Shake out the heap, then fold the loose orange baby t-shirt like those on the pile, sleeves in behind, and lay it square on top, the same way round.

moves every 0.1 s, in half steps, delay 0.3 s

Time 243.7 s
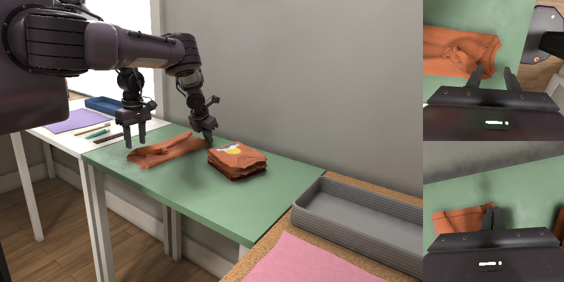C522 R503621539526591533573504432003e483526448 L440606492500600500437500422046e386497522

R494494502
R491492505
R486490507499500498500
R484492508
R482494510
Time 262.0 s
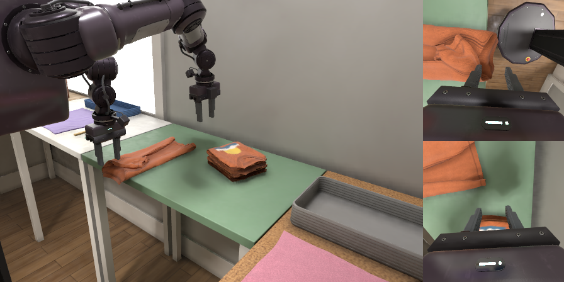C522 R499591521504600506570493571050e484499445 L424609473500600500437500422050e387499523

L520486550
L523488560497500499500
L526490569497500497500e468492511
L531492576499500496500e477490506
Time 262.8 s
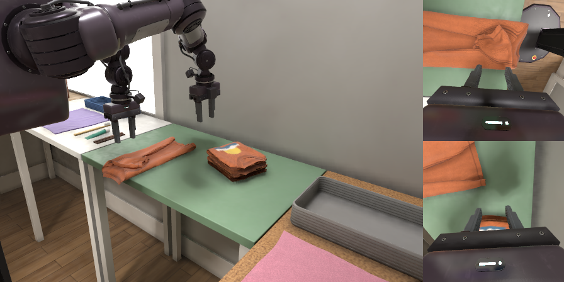C522 R499591521504600505570493571050e484499445 L434602498503600498437500423050e374493527

R475522509502494506500 L543496580499500496500e518508496
R475526509502494506500 L544496571499500496500e528504490
R477530506501494508500 L546498564
R477532506501494510500 L545504556499500498500
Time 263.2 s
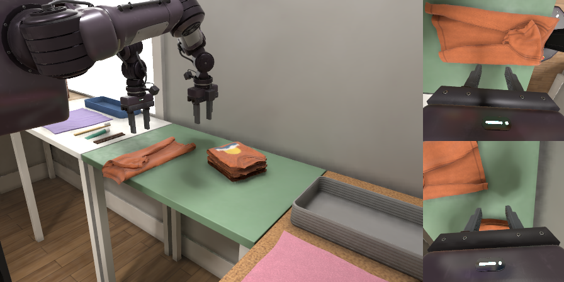C522 R495595523500600506568496574050e483502447 L443601517505600496437500423050e375495527

R479534505501494508500 L541510549
R482534504502496506500 L539522544499500498500e539544491
R486534503501498502500 L535532539
R488534502 L532538536
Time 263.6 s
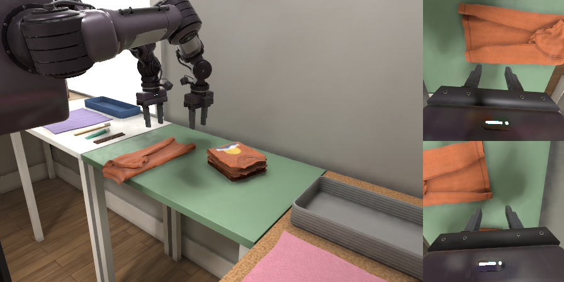C522 R490602525494600506564499577050e481508450 L453601531506600494437499423050e382498525

R490532501 L530538532501500497500
R493528498 L524536526e536556483
R495522498 L520530521
R497512497 L510516511
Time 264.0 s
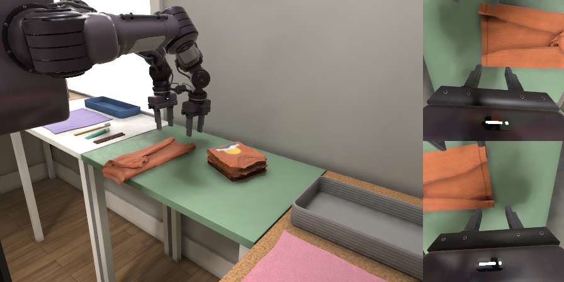C522 R487610527492599506563500578050e478513452 L460609540507600494437499423050e391507522

hold
hold
hold
hold
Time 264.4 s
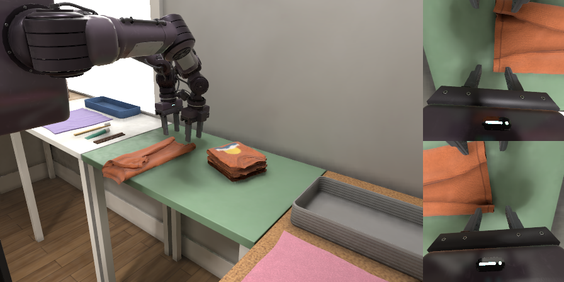C522 R487614527492600506563500578050e477516452 L464614544507600494436500423050e395513519

hold
hold
R500500494 L497500497
hold
R498498494
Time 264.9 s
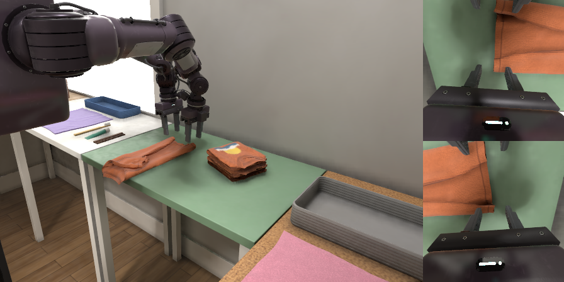C522 R487614527492600506563500577050e477516452 L464614544508600494437500423050e395513519

hold
hold
R498504494 L497502497
R498508494 L497508497
R498512494 L497514497497498499500
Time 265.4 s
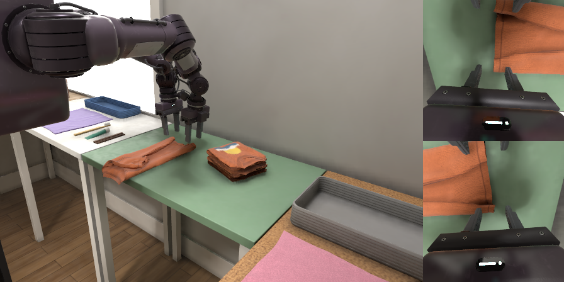C522 R487614527492600506563500577050e478516452 L464614544508600494437500423050e395514519

R498514494 L497516497
R498516494 L495516498
R498518494 L496516495
R497518492 L496516495
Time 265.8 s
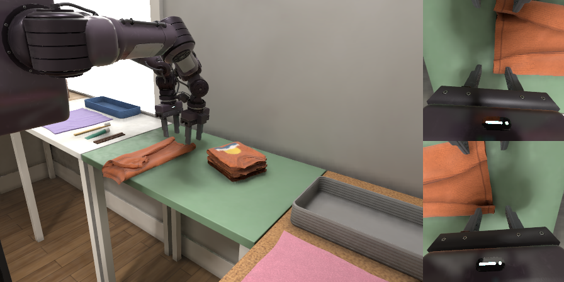C522 R487617527492600506563500577050e477518452 L464617544508599493437500422050e395516519

R497516492503498501500 L497516497
R498512494 L495514498
R498510494500500500500 L497510497e509524490
L497504497e506522492
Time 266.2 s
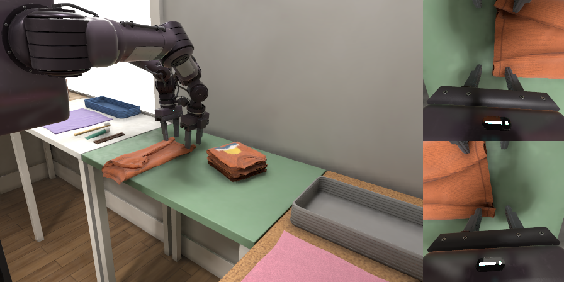C522 R487621526492599507563500578050e477520452 L464621544508599493437500422050e395518519

hold
hold
hold
R498500494500500500493 L497502497500500500493
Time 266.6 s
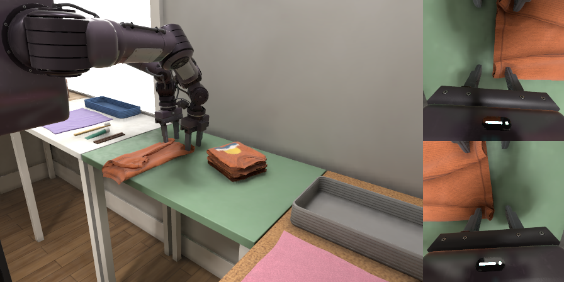C522 R487622526492599507563500578050e476522453 L464622544508599493437500422050e395521519

L496502495
R495500493500500500486 L494500494500500500486
R495500491 L493500492
R495498491502500499492 L493500492502500499480
R495500491 L494500494
R495500491500500500490 L494502494500500500493
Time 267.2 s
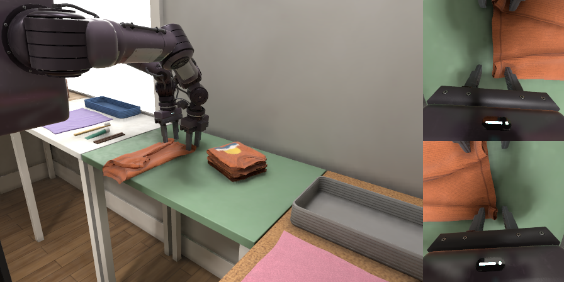C522 R486623526491599506563500578036e477521452 L463622543508599492437499422036e395521519

R493500492500500500490 L494502494
R495502493500500500495 L494502494500500500490
R495504491 L493502492500500500490
R495502491500500500494 L493502492500500500496
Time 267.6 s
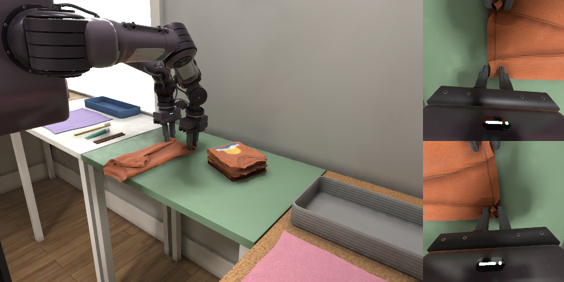C522 R485622524492599507563500578018e479520451 L462622542508599493437500422022e393520520

R495504491 L493504492
R495504491 L493504492500500500495
R492504490 L493502492
L493502492
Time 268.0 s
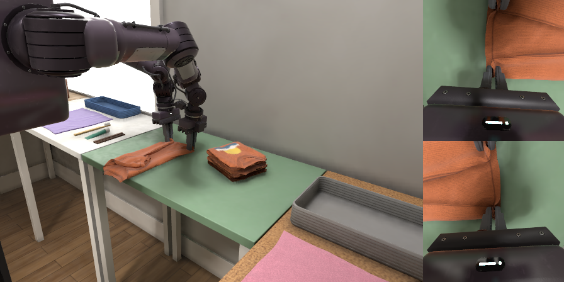C522 R484623524492599507563500578006e480520450 L461622541508599493437500422007e392520521

R495504493
R495504493 L494504496
hold
hold
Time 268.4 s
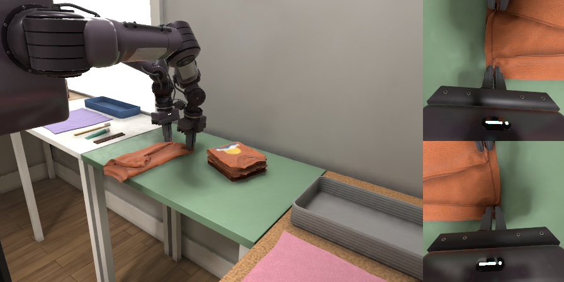C522 R484623523492599507563500578006e481519450 L461622541509599493437500422003e391519522

R498504494
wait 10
R498502494 L496502495
R498500494 L496498495
R498488494499502498500 L496488495502500499500
R497474492 L494476496
R495464493502500499500 L494464496
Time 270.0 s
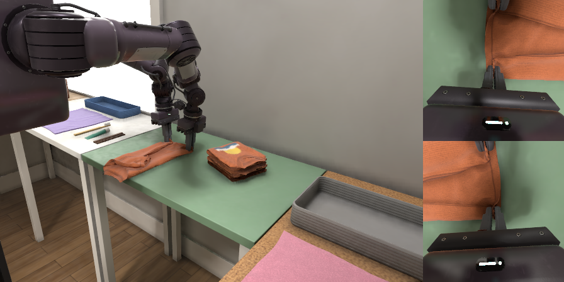C522 R484622523491599507562500578006e482519449 L461622540508599493437500422003e391519522

R493460492504500499495 L494460494501500497500
R493458487504500499500 L492458490503500497500
R491456486504500499500 L491456486503500497500
R488454483506500498500 L488454483502502495500
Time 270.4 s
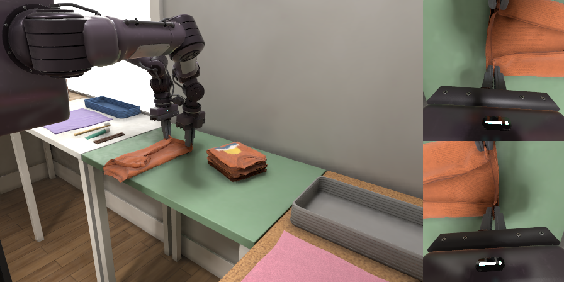C522 R483616522493599508563498578005e485514447 L460616540510599494437501422003e387515524

R485452480505500496500 L483454481504500494500
R481452475505500496500 L479452476504500494500
R477454470506500498500e520468472 L477454472504500494500e465470510
R474456467508500497500 L474456467504500494500
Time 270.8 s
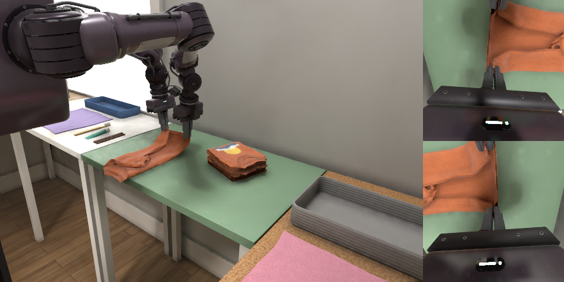C522 R481606519495599512563494577004e491507441 L458606537513599497437506422003e379509528

R470458464507500495500 L470458464506500494500
R466462459507500495500 L466462459506500494500
R463464456509500495500 L465464455506500494500
R461470450509500495500 L460470453506500494500
